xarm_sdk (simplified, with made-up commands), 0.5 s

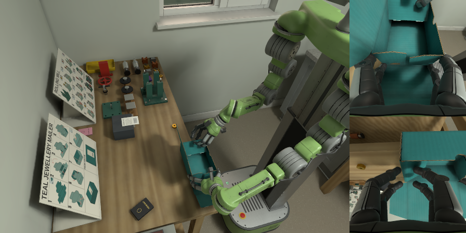R 485 -83 942, 65 -1 -76, 2 100 0, 25, tips 19 -21 147, 18 20 146, -18 19 146, -18 -20 147. L 505 99 896, -3 -77 -64, -100 3 2, 126, tips 18 72 147, 18 -70 148, -18 -59 151, -18 59 151. Base. Camera 822 594 1893, -21 -66 -72, -96 26 4
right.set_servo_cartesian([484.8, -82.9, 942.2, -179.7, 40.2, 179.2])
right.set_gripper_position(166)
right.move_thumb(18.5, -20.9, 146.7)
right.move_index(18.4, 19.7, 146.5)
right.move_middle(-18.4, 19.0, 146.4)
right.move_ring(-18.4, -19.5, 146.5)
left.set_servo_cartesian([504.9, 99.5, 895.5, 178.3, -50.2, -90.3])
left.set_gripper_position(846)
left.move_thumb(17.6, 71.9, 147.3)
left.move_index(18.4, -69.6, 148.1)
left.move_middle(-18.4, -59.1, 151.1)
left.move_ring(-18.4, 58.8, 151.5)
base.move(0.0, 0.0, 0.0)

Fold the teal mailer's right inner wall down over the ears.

right.set_servo_cartesian([480.0, -82.8, 922.7, -180.4, 30.8, 178.8])
right.set_gripper_position(171)
right.move_thumb(18.4, -20.3, 146.4)
right.move_index(18.4, 21.5, 147.6)
right.move_middle(-18.4, 19.6, 146.5)
right.move_ring(-18.4, -20.2, 146.7)
left.set_servo_cartesian([505.3, 99.3, 895.5, 178.1, -50.2, -90.0])
left.set_gripper_position(739)
left.move_thumb(17.5, 57.0, 151.4)
left.move_index(19.4, -49.5, 153.1)
left.move_middle(-17.4, -47.2, 153.2)
left.move_ring(-17.4, 49.7, 153.1)
base.move(0.1, 0.0, 0.0)
